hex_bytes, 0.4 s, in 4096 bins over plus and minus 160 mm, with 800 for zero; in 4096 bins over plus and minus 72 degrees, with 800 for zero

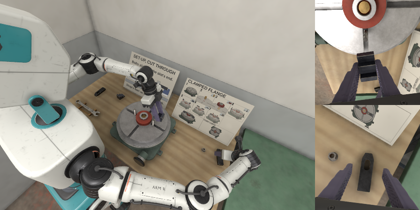R 428 808 310, 7 91 41, 99 0 -16, 68. L 47 640 452, 31 93 -19, 44 4 90, 36. Base. Camera 862, 4 77 64, 100 -6 0

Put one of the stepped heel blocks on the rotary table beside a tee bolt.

80080080080080080077484C7B3B5380E7CB8A7CC8800800800
